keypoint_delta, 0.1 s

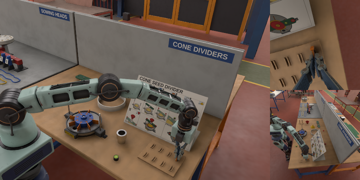R 254 820 759, 0 100 0, 82 0 -57, 2. Base. Camera 1714, 3 52 86, 100 -5 0

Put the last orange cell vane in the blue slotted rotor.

R493476504504500498497500504 B500500500
